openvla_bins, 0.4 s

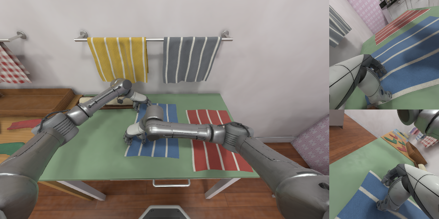R -152 178 670, 0 70 72, -100 -3 3, 53, tips 13 16 134, 25 85 136, 7 86 136, -12 86 131. L -144 9 834, 0 69 72, -99 10 -9, 54, tips 13 -16 134, 25 -86 135, 6 -85 135, -11 -86 131. Base. Head 0 46. Camera 1426, 0 -69 -72

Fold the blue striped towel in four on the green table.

128 129 129 129 127 127 130 128 128 128 128 128 128 128 128 128 128 128 128 129 129 129 128 128 128 132 128 128 128 128 128 128 128 128 128 128 128 128 128 128 128 128 128
